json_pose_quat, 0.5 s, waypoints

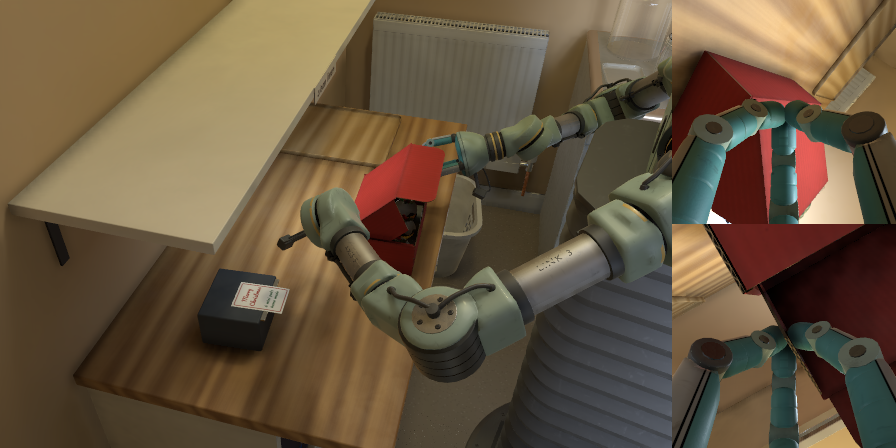R 523 -94 120, 84 46 -29, -2 56 83, 1, tips 0 -6 146, 9 6 148, -7 4 146. L 588 161 126, 34 -68 -65, 91 6 42, 0, tips 0 9 146, 6 -4 146, -8 -5 146. Base. Camera 151 979 886, 36 -68 -64, -88 -47 1
{"right": {"position": [0.523, -0.094, 0.120], "rotation": [0.425, 0.216, 0.775, 0.415], "gripper": 0.001, "thumb": [0.000, -0.006, 0.146], "index": [0.009, 0.006, 0.148], "middle": [-0.007, 0.004, 0.146]}, "left": {"position": [0.588, 0.161, 0.126], "rotation": [0.404, 0.677, 0.606, -0.108], "gripper": 0.000, "thumb": [0.000, 0.009, 0.146], "index": [0.006, -0.004, 0.146], "middle": [-0.008, -0.005, 0.146]}, "base": [0.000, 0.000, 0.000]}

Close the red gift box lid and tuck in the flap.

{"right": {"position": [0.523, -0.095, 0.119], "rotation": [0.426, 0.216, 0.775, 0.414], "thumb": [0.000, -0.001, 0.144], "index": [0.001, 0.000, 0.142], "middle": [0.000, 0.000, 0.142]}, "left": {"position": [0.636, 0.067, 0.087], "rotation": [0.329, 0.704, 0.621, -0.102], "thumb": [0.000, 0.007, 0.146], "index": [0.003, -0.002, 0.145], "middle": [-0.005, -0.003, 0.145]}}
